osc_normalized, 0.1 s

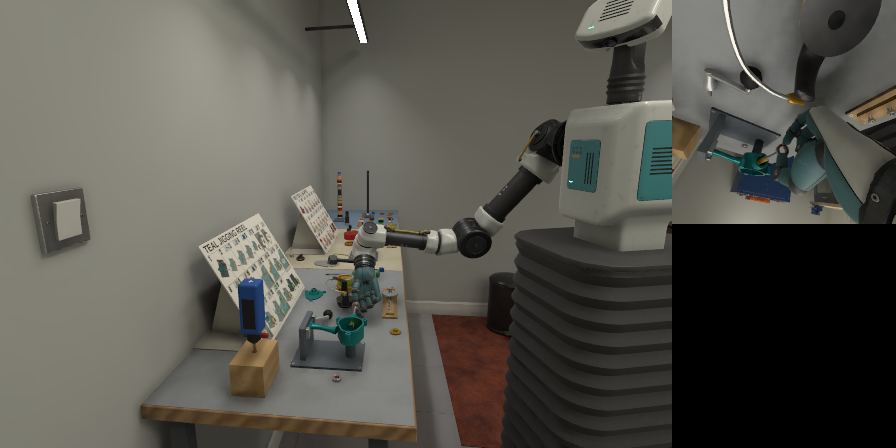R 548 -174 867, 32 95 -2, -17 4 -98, 6, tips 17 31 107, 18 60 108, 6 45 63, -10 43 56, -22 42 50. Base. Camera 709 772 1300, -11 -97 -21, -99 12 -2

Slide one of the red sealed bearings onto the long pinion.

[0.017, 0.079, 0.004, 0.002, 0.002, -0.008, 1.00, 0.000, 0.000, 0.000, 0.000, 0.000, 0.000, 0.000, 0.000, 0.000, 0.000, 0.000, 0.000, 0.000, 0.000, 0.000, 0.000, 0.000, 0.000]
